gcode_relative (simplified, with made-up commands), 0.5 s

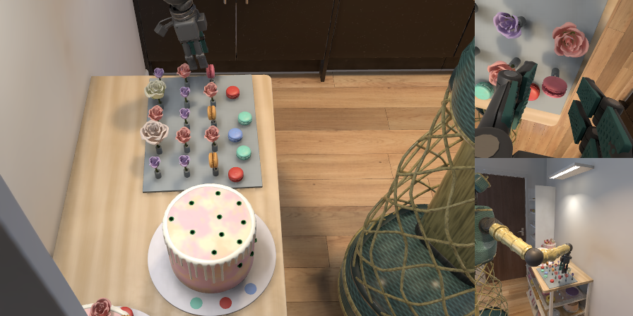R 449 -704 136, -15 11 -98, -56 -83 0, 50. Camera 1009 277 1169, -34 -49 -80, -82 58 0

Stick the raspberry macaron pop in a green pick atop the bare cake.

G91 G1 X-2.8 Y-3.0 Z-14.8 A0.0 B0.0 C1.1 S50.2
